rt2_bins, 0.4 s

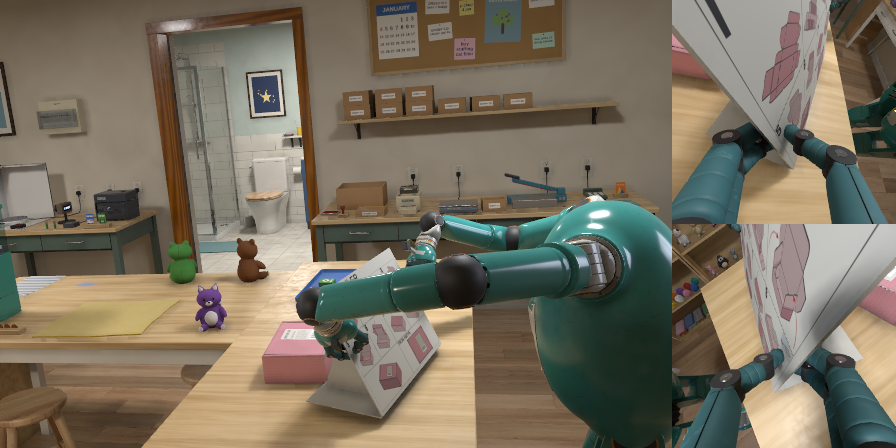R 479 -54 164, 5 72 -70, 93 -30 -23, 0, tips 0 -8 145, 12 8 146, -12 8 146. L 488 332 164, 4 -72 -69, -93 -27 23, 0, tips 0 8 145, 12 -8 146, -12 -8 146. Base. Camera -94 1536 732, 43 -88 -21, -90 -43 -8

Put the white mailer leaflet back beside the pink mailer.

0 130 133 113 128 128 128 255 128 128 128 128 128 128 128 128 128 130 133 114 127 128 126 255 128 128 128 128 128 128 128 128 128 128 128 128
